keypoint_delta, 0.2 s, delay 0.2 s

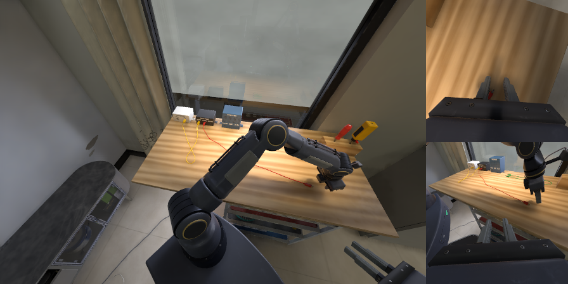R 427 541 46, -35 47 81, 92 0 39, 24. L 537 639 307, 39 91 11, 9 8 -99, 29. Base. Camera 703, 0 74 67, 100 0 0

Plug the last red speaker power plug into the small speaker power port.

R522501530486499490483499496 L479490514489503487509500487 B500500500
